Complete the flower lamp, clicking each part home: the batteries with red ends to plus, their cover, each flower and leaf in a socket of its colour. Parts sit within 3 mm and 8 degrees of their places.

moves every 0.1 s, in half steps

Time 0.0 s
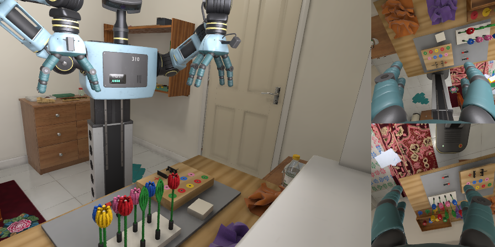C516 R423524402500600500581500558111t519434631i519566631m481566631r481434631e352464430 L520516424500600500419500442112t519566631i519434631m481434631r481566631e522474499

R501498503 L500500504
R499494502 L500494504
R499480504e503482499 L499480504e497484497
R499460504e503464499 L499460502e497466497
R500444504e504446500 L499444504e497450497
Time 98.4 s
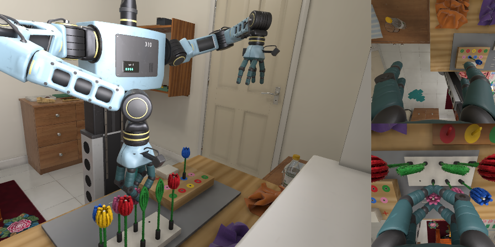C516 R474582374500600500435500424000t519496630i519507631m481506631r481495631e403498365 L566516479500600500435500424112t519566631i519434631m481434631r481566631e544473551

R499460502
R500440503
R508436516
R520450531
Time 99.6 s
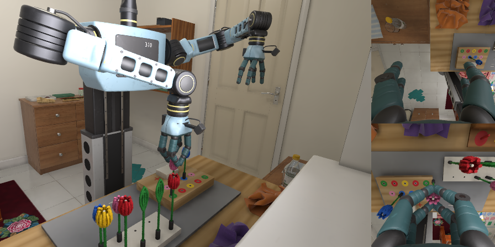C516 R498570402499600500436499423000t519496631i519507631m481505631r481495631e432495369 L566516479500600500435500424112t519566631i519434631m481434631r481566631e544474551

R585498609
R582498609
R577500613
R572500617
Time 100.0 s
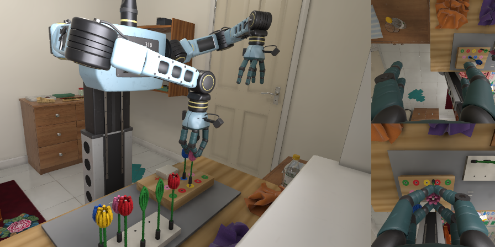C516 R512570420499600500436499423000t519496631i519507631m481505631r481495631e450497379 L566516479500600500435500424112t519566631i519434631m481434631r481566631e544474551

R556500615
R534498612
R504498598
R472498578
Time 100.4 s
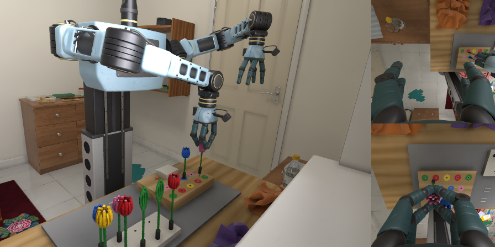C516 R519570439499600500436499423000t519496631i519507631m481505631r481495631e462499391 L566516479500600500435500424112t519566631i519434631m481434631r481566631e544474551

R455498554
R454498531
R465504515
R481512506
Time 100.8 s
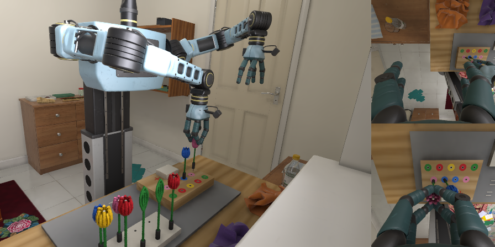C516 R513570446500600500436500423000t519496631i519507631m481505631r481495631e462499391 L566516479500600500435500424112t519566631i519434631m481434631r481566631e544474551

R490516503
hold
hold
hold
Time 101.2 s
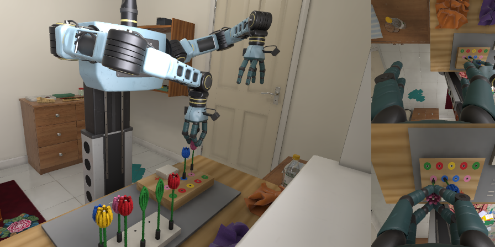C516 R512572446500600500436500423000t519496631i519507631m481505631r481495631e462500391 L566516479500600500435500424112t519566631i519434631m481434631r481566631e544474551

hold
hold
hold
R497500498
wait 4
R497502500
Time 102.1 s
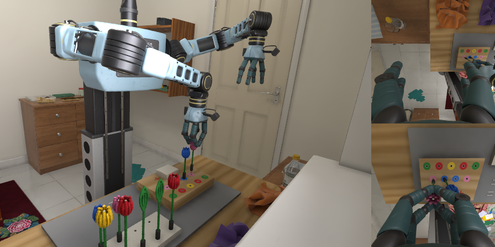C516 R512573446499600500436500423000t519496631i519507631m481505631r481495631e462500391 L566516479500600500435500424112t519566631i519434631m481434631r481566631e544474551

R499504502
R499508502
R499510502
R497512500
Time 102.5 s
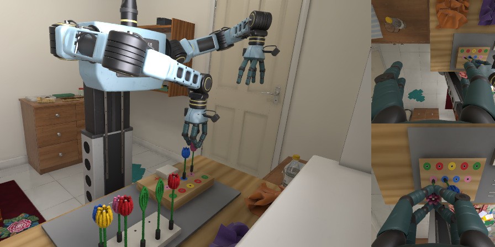C516 R512574446499600500436500423000t519496631i519507631m481505631r481495631e462500391 L566516479500600500435500424112t519566631i519434631m481434631r481566631e544474551

R497514500
hold
hold
hold
hold
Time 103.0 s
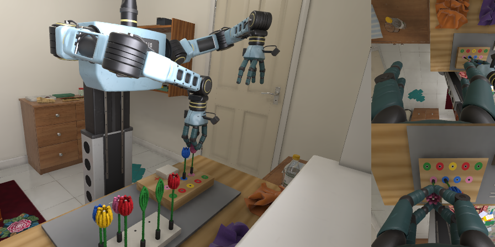C516 R512576446499600500436500423000t519496631i519507631m481505631r481495631e462501391 L566516479500600500435500424112t519566631i519434631m481434631r481566631e544474551

R494506498t499522486i500467477m500467476r500533476
R494510498t499526482i500462469m500462468r500538468
R494510498t499517488i500471480m500472479r500528479
Rt500498497i500494494m500495494r500505494
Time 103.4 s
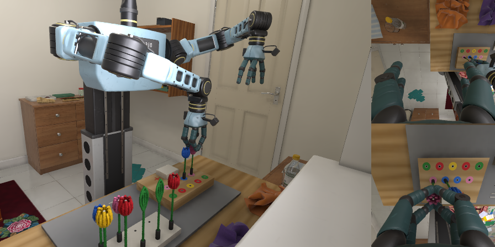C516 R512577446500600500436500423000t519496630i519506630m481505631r481495630e462502391 L566516479500600500435500424112t519566631i519434631m481434631r481566631e544474551

Rt500485501i500511500m500513500r500487500
Rt500485502i500514501m500514501r500485501
Rt500488502i500514502m500513502
Rt500492501r500490501
